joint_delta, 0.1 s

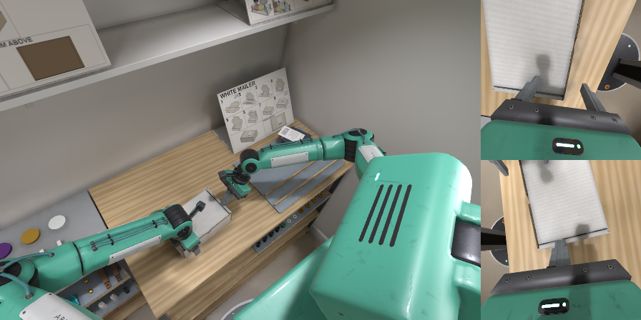R joints 63 44 -88 102 86 -53 -41, 531 -104 901, -2 50 -86, 100 6 1, 0. L joints 84 32 -116 113 71 -58 4, 467 86 900, 3 -13 -99, -99 -13 -2, 84. Torso joints 748. Base. Camera 112 205 1799, 48 -42 -77, -58 -81 8

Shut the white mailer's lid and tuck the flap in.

R525515513533506470529500 L521523523520540496478501 B500500500
